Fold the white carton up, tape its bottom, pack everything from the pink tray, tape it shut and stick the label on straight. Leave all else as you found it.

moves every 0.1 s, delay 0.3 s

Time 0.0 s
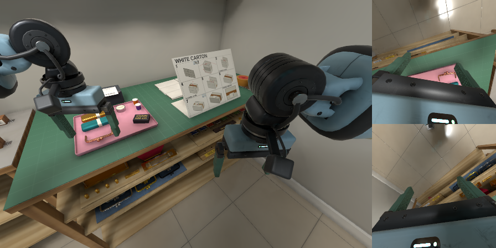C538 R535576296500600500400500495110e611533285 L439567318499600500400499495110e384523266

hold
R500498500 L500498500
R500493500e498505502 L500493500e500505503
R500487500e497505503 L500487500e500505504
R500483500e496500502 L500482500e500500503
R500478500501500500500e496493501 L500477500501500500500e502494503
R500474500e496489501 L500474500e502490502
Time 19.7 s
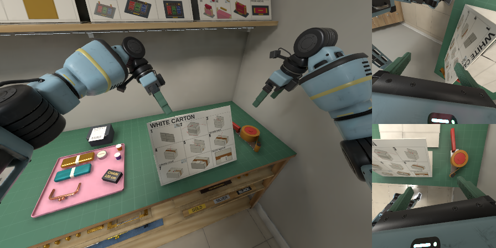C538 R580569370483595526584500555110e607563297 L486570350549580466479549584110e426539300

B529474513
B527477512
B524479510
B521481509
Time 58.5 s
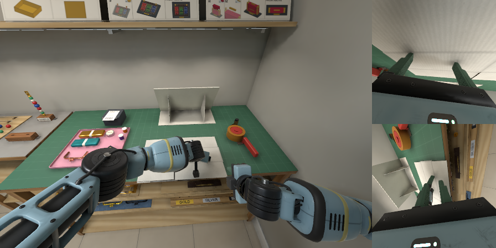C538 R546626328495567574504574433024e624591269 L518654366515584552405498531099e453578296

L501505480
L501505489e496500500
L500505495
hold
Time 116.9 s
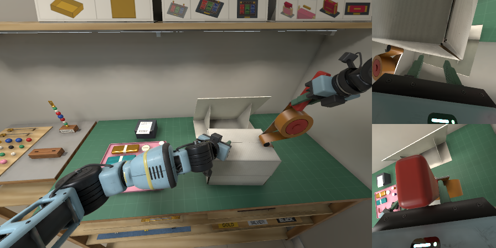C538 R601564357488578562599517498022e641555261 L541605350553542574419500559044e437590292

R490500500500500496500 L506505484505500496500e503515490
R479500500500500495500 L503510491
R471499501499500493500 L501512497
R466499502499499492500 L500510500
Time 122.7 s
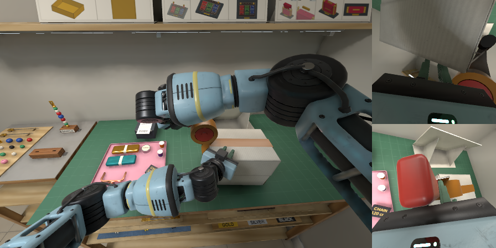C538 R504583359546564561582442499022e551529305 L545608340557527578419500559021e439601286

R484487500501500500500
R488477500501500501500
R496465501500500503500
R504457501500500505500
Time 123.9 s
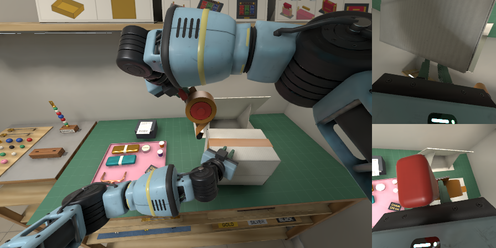C538 R500554359541568561587450498022e551516301 L545608340557527578419500559021e438601286

R501500500 L499508500
R507500500499500501500 L499503496
R517500500499500503500 L497497490497500502503
R532500499500499505500 L490486484496501504500
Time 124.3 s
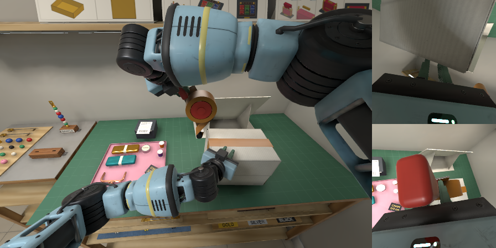C538 R500554359540568561587450498022e551515300 L545608340557527578419500559021e439601285

R543501497500499507500 L482478481495503506509e481481511
R549502496499499509500 L471485485492506509500e468474513
R551503497499499510500 L461495492489508511507e459471511
R552502498499499510500 L456500497487508512500e457469508
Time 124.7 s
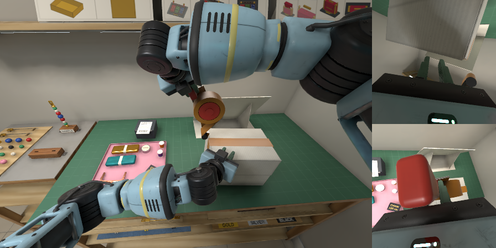C538 R510554358535571562590456499022e562515301 L542603334557533576420499560030e437600286

R552501497499500509500 L455500497487508513507e458466506
R552502497499500509500e558511478 L456500496488508513500e460466502
R551502497500499510500e556514474 L455499496488508512507e463467499
R551501497500499510500e552516471 L455498496488509512500
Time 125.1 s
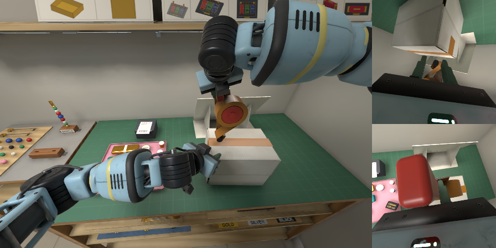C538 R530555357523575562595470501022e590517298 L527601331557550565426497567037e420588291

R551502497499499509500e549519468 L455500496488509513507
R551501497499499510500e544519465 L456499497488508513500
R551501497499500510500 L459499497489507511500
R551500497500500510500 L469498497492505508500
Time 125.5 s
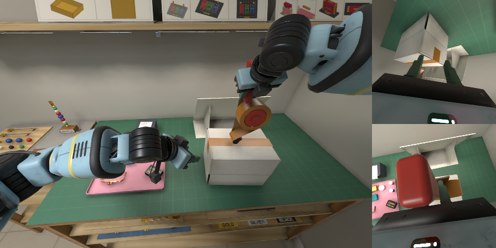C538 R556556356508578562599488502022e615523287 L505601329551573545437497578057e404573290

R551502497500499510500 L480500497494503506500
R550500498500499510500 L490499499497502503500
R547499498499499509500 L497500500499501501503
R534500498500500506500
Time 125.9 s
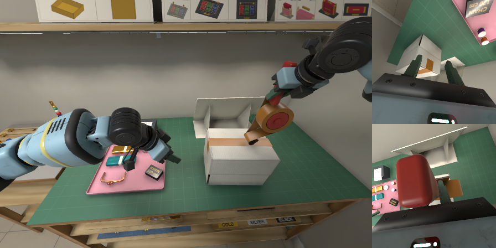C538 R576557355497579561600502503022e633533271 L491601328544585530444499583058e394565287

R521499499500500504500
R509499499500500502500 L499500500
R502499500
hold
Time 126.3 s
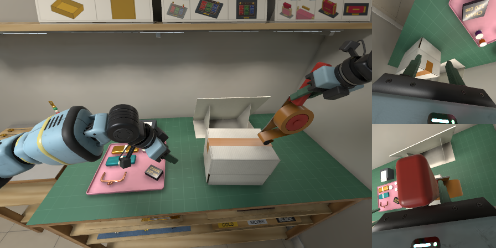C538 R597557354485578561599516505022e641540258 L488601328542587527446500584061e393564287

hold
hold
hold
hold
R499498499
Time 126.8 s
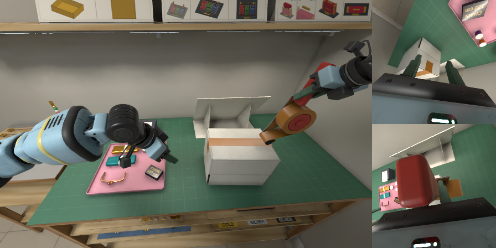C538 R598557354484578561598517505022e642541257 L488601328542587527446500584061e393564287

hold
R500499499
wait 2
B501498499
B503492496
B506484492
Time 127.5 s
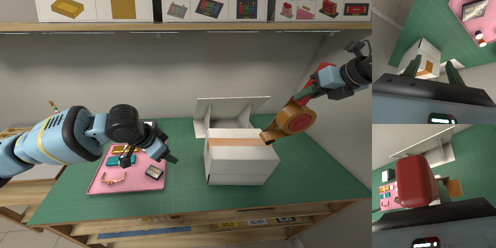C538 R598557354484578561598517505022e642541257 L488601328542587527446500584061e393564287

B509476489
B510472486
B510471486
B510473487
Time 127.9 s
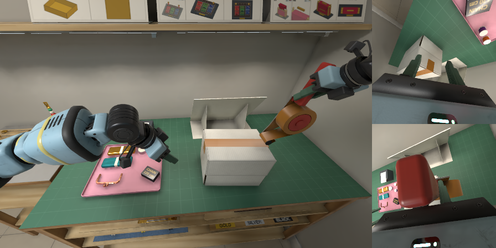C538 R598557354484578561598517505022e641541257 L488601328542586527446500584061e393564286

B508478489
R498498499 B505486492
B502494497
hold
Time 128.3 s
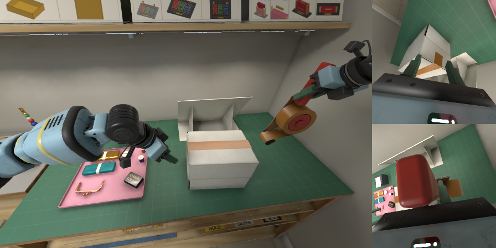C538 R598557354483578561598517505022e640541257 L488601328542587527446500584061e391564286

hold
hold
hold
hold
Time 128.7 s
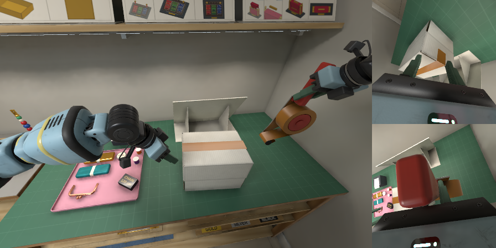C538 R598557354484578561598517505022e642541257 L488601328542587527446500584061e394564287

hold
hold
hold
hold
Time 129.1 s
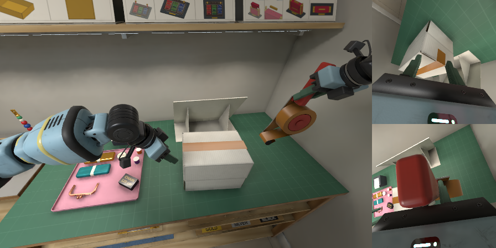C538 R598557354484578561598517505022e642540257 L488601328542587527446500584061e393564287

Re500508502
Re499511505
Re499511505
Re499510504
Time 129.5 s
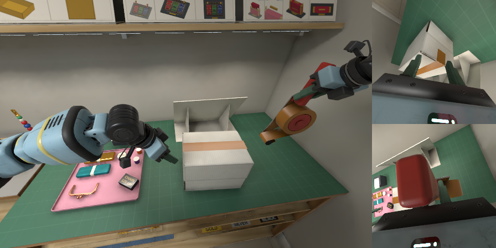C538 R598557354484578561598517505022e642541257 L488601328542587527446500584061e393564287

Re499511504
Re498510505
Re498510505
R499498500e497511507
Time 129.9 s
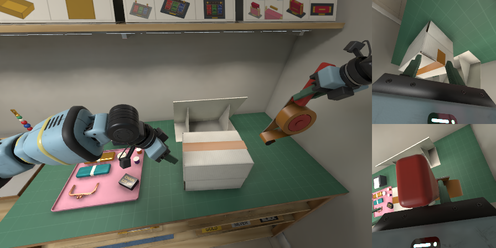C538 R598557354484578561598517505022e642546259 L488601328542587527446500584061e393564287

Re497512507
Re497513506
Re496513507
Re495514508
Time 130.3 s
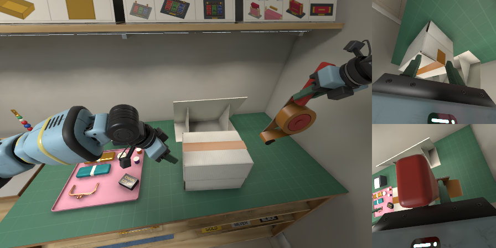C538 R598557354484578561598517505022e641550261 L488601328542587527446500584061e393564287

Re494516509
Re493516509
Re492517510
R500498500e490518512
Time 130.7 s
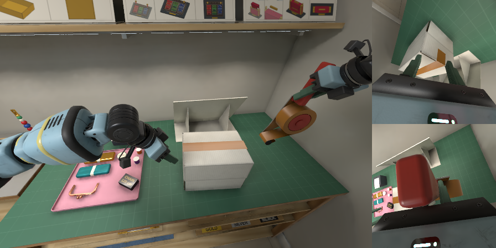C538 R598557354484578561598517505022e639556264 L488601328542587527446500584061e393564287

Re490517511
hold
hold
hold
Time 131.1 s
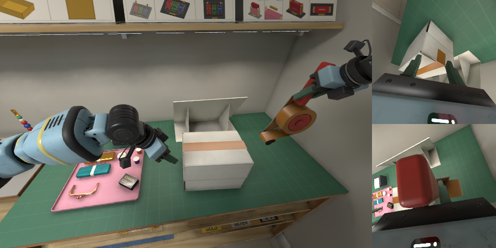C538 R598557354483578561598517505022e635564269 L488601328542587527446500584061e393564287

hold
hold
R501499500500502501500 L500502501501502498500
R502499500500504504500 L499504503502504495509
R504499501499508507500 L499508506503506491500
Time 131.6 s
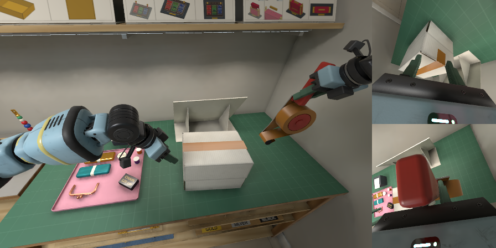C538 R598557354484578561598517504022e634566271 L488601328542587527446500584061e393564287

R506499502499512510500 L499510509504509488511
R506500502498513511500 L497512511504510486500
R507500502498514511500 L498512510505510486508
R508499503498514512500e499506500 L498513509505511486500
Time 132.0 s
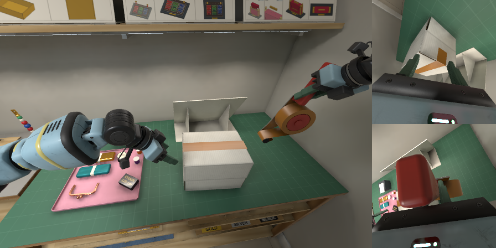C538 R599557355483577561597523498022e634567270 L488603330550582527451502587070e391567284

R508499503498514512500 L497512510505511485509
R507500502498514512500 L497512510505510485500
R507499502498514512500 L497512510505510485508
R508500502498514512500 L497513509505511485500
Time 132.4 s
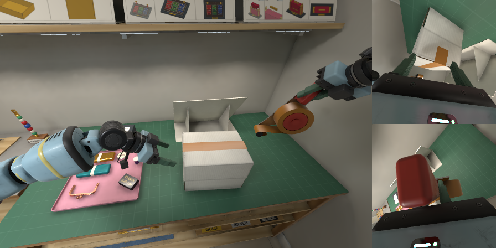C538 R602557356482576563589540477022e634568269 L488608334570568522466505594087e386576278

R507501503498514512500 L498513509506511486506
R507501503498514513500 L501515512505510487500
R508502502498514513500 L504518516504508489500
R508507502498514512500 L506517515502504494500
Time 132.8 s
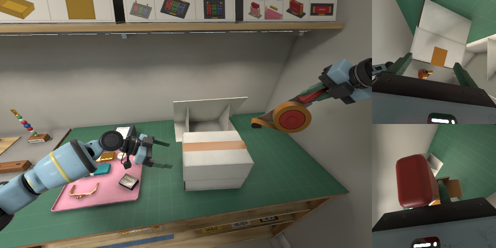C538 R606558357482574564570556456022e634570269 L486614339588546511486504599110e388587273

R508511502498514513500 L507513511501501498500
R507516502498513513500 L505506506
R506520502498513513500
R506522502498513514500
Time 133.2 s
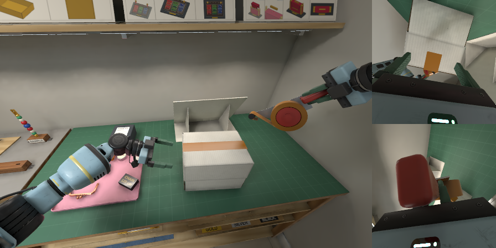C538 R609561358482573566547566441022e634572267 L488621345594534504496501600110e398597275

R506523502498513514500
R507523502497513513500
R507523502497513513500e495518493
R506523502498513514500
